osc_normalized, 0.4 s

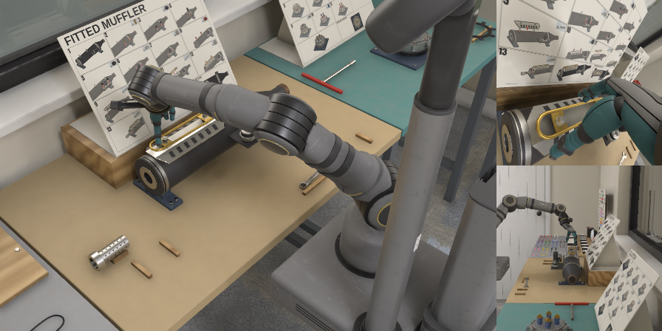R 568 106 997, 0 0 -100, 57 -82 0, 81, tips 13 -9 104, 19 87 105, 5 86 105. Base. Camera -306 773 1828, 51 -55 -66, -74 -68 0

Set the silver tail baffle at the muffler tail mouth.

[-0.032, 0.106, -0.003, -0.044, 0.026, 0.104, -0.82, -0.004, 0.058, 0.005, -0.003, -0.048, 0.008, 0.000, -0.038, 0.002, 0.000, 0.000, 0.000]
